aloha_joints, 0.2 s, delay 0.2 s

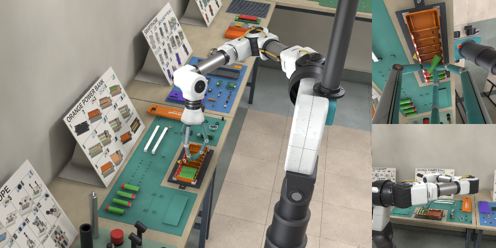R joints 76 58 -93 112 -93 74 93, 400 -165 59, -8 17 -98, -76 63 17, 8, tips 0 -15 197, 5 7 197, -3 7 196. Torso joints 405. Base. Camera 65 1356 1227, 20 -81 -55, -96 -27 6
[1.334, 1.020, -1.623, 1.947, -1.629, 1.288, 1.615, 0.05, 0.000, -0.015, 0.197, 0.005, 0.007, 0.197, -0.003, 0.007, 0.196, 0.405, 0.000, 0.000, 0.000]

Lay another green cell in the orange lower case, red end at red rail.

[1.315, 1.038, -1.613, 1.987, -1.698, 1.235, 2.364, 0.29, 0.000, 0.024, 0.179, -0.024, -0.030, 0.172, 0.016, -0.028, 0.178, 0.405, 0.000, 0.000, 0.000]
